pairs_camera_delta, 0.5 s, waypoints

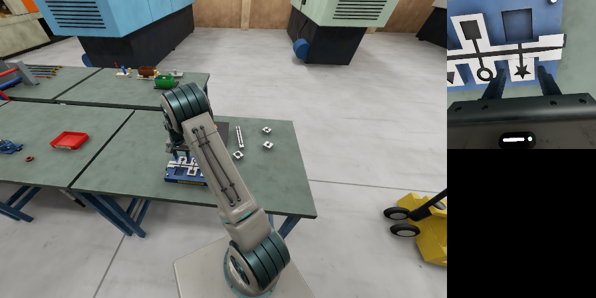R -215 44 886, -1 69 72, -99 -10 8, 54. Base. Camera 735, 0 -70 -72

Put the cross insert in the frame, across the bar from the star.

position x=+83 y=-76 z=-14 rotation rx=+2.9 ry=+5.6 rz=+4.3 grip=+3 | base forward=+0 left=+0 turn_left=+0.0
